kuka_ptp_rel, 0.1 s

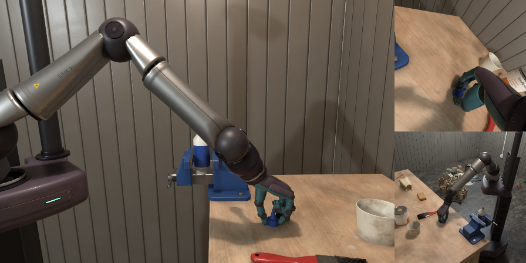R joints -68 56 -28 84 -96 -24 104, 437 509 20, 0 0 -100, 48 88 0, 20, tips 16 28 124, 24 63 125, 6 64 125, -10 40 63, -21 39 57. Torso joints 733. Camera 798 -53 393, -73 65 -22, 67 74 -3

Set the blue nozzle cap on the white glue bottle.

PTP_REL {A1 -0.10, A2 -1.33, A3 -0.50, A4 0.05, A5 -1.77, A6 -2.18, A7 -0.45}
GRIP(5.7)
SET_index({index_x 0.0, index_y -1.0, index_z -0.2})
SET_ring({ring_x 0.0, ring_y -0.1, ring_z -1.4})
